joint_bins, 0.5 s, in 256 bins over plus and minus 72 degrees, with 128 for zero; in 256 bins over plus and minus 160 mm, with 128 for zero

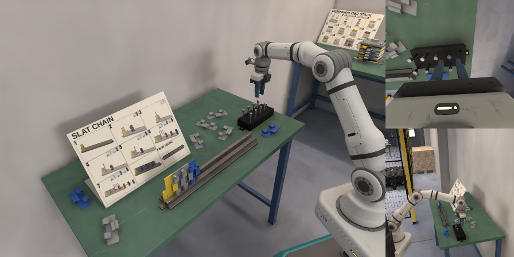R joints 83 37 67 0 76 -19, 140 -635 132, -1 0 -100, -90 -44 1, 30. Torso joints 382. Base. Camera 766 409 782, -20 -79 -58, -96 29 -6

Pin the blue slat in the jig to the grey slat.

128 128 129 129 127 127 69 128 128 128 128
